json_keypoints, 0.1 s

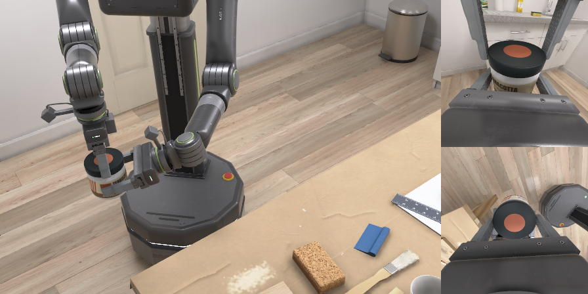R 641 39 167, -1 0 -100, -88 -47 1, 90. L 640 41 112, 32 -91 -24, -94 -33 0, 89. Camera 1444 498 860, -78 -17 -61, -18 98 -5
{"right": {"points": [642.0, 38.6, 287.2, 689.8, 64.4, 166.9, 592.6, 12.7, 167.6]}, "left": {"points": [601.4, 150.3, 141.6, 588.8, 22.5, 112.4, 691.4, 58.7, 112.2]}}

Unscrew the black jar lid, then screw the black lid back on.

{"right": {"points": [641.2, 39.7, 286.3, 691.9, 40.7, 166.6, 591.7, 38.9, 166.1]}, "left": {"points": [594.9, 147.3, 143.4, 593.6, 20.8, 114.3, 684.9, 58.6, 114.0]}}
